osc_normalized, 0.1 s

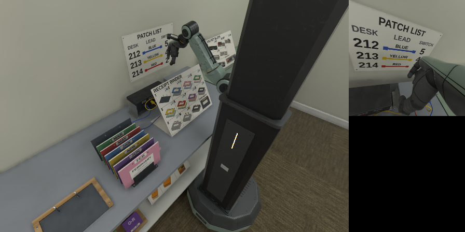R -18 599 1096, -22 18 -96, 53 85 4, 40, tips 18 16 142, 20 96 142, 8 53 89, -14 48 80. Base. Camera -720 -151 1552, 52 52 -67, 71 -71 0

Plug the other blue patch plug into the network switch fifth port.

[0.015, 0.004, 0.098, 0.052, -0.001, 0.000, 0.28, 0.000, 0.000, 0.000, 0.000, 0.000, 0.000, 0.000, 0.000, 0.000, 0.000, 0.000, 0.000, 0.000, 0.000, 0.000]
